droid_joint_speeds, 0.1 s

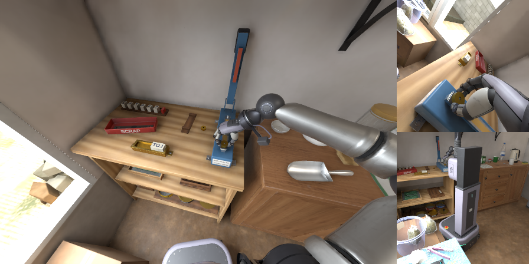R joints 139 68 51 115 -53 -58 -32, 431 -147 895, -1 0 -100, 39 92 0, 20, tips 13 23 104, 20 55 105, 5 56 104, -8 34 54. Torso joints 608. Base. Head -7 46. Camera 130 -12 1282, 69 -8 -72, -12 -99 0

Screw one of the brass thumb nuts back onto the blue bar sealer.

[0.30, 0.12, -0.22, 0.30, -0.53, 0.24, 1.02, 0.94, 0.000, 0.000, 0.000, -0.001, -0.020, -0.010, -0.001, -0.016, 0.001, 0.000, 0.000, 0.000, 0.000, 0.000, 0.000, 0.00, 0.00, 0.00]
